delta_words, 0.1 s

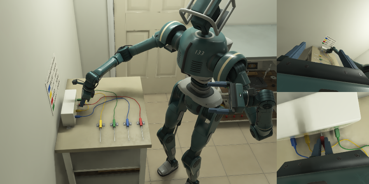R -315 1094 1223, -38 92 -3, -10 0 100, 12. L 307 683 820, -99 7 12, 9 -34 94, 110. Base. Camera 1144, 2 63 78, 100 -3 0

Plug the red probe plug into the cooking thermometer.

R left 5 tipaway 0 close 12 B500500500
